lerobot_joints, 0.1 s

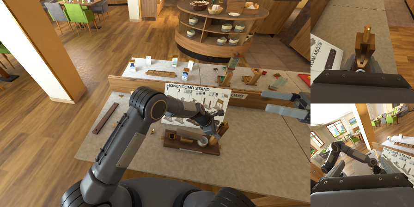R joints -38 -20 -68 97 41 90 99, 338 -327 1302, 43 88 -21, 82 -47 -31, 110. L joints -41 71 1 72 44 31 89, 422 -322 948, -8 -70 -71, -99 11 0, 46. Torso joints 573. Base. Camera 51 2 1584, 66 4 -75, 6 -100 0
{"right_j1.pos": -37.5, "right_j2.pos": -20.0, "right_j3.pos": -67.5, "right_j4.pos": 96.9, "right_j5.pos": 41.3, "right_j6.pos": 90.0, "right_j7.pos": 99.3, "right_grip.pos": 100, "left_j1.pos": -41.4, "left_j2.pos": 71.0, "left_j3.pos": 0.7, "left_j4.pos": 72.3, "left_j5.pos": 43.8, "left_j6.pos": 30.6, "left_j7.pos": 88.8, "left_grip.pos": 42, "t1.pos": 572.6, "forward.pos": 0.0, "left.pos": 0.0, "turn_left.pos": 0.0}

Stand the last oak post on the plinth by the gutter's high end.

{"right_j1.pos": -37.5, "right_j2.pos": -20.1, "right_j3.pos": -67.5, "right_j4.pos": 97.0, "right_j5.pos": 41.3, "right_j6.pos": 90.0, "right_j7.pos": 99.3, "right_grip.pos": 100, "left_j1.pos": -40.7, "left_j2.pos": 66.2, "left_j3.pos": 0.0, "left_j4.pos": 75.9, "left_j5.pos": 43.2, "left_j6.pos": 32.2, "left_j7.pos": 89.1, "left_grip.pos": 42, "t1.pos": 572.6, "forward.pos": 0.0, "left.pos": 0.0, "turn_left.pos": 0.0}
